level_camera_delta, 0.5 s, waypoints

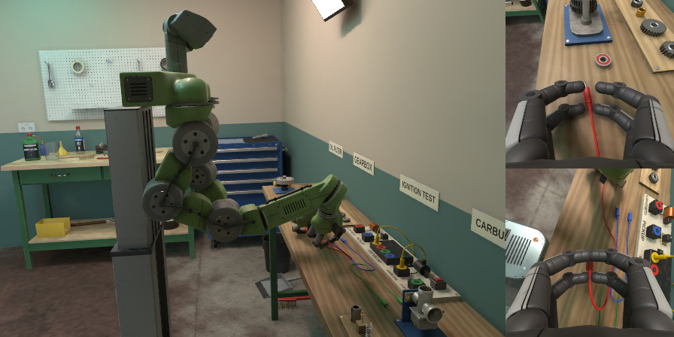R 219 495 1252, 5 80 60, 89 -30 33, 0, tips 18 -3 130, 18 5 131, -18 9 130, -18 -9 131. L 202 569 1568, 5 64 77, 100 0 -7, 12, tips 18 14 130, 18 -14 131, -18 -14 130, -18 14 130. Base. Camera 585, -1 20 98, 100 3 0

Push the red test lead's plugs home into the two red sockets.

R500500500500500500501t500525476i500464463m500465465r500535465 L501500501500499500501t500500501i500500500m500500500r500500501 B500500500
